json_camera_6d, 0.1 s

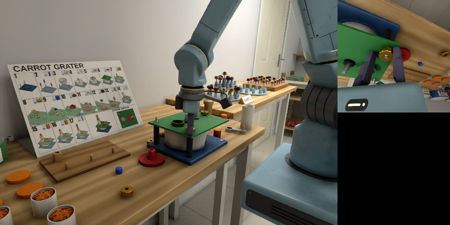R 60 47 640, -2 96 28, -13 27 -95, 36. Camera 328, 2 -96 -28
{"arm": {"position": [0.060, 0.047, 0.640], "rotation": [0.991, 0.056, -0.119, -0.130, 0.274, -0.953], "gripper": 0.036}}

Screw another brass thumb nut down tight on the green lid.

{"arm": {"position": [0.061, 0.046, 0.642], "rotation": [0.994, 0.049, -0.094, -0.104, 0.275, -0.956], "gripper": 0.019}}
